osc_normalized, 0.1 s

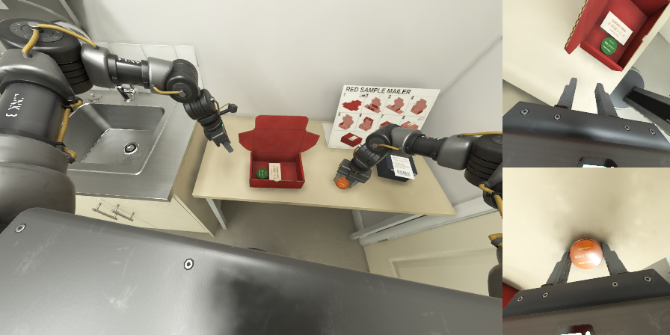R 549 -339 17, 0 0 -100, -36 -93 0, 57. L 531 179 185, 11 -29 -95, -88 -48 4, 35. Base. Camera 117 14 698, 54 9 -84, 18 -98 0

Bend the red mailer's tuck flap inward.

[0.000, 0.000, 0.000, 0.000, 0.000, 0.000, 0.04, 0.094, -0.053, 0.000, 0.033, -0.010, -0.144, 0.61, 0.000, 0.000, 0.000]
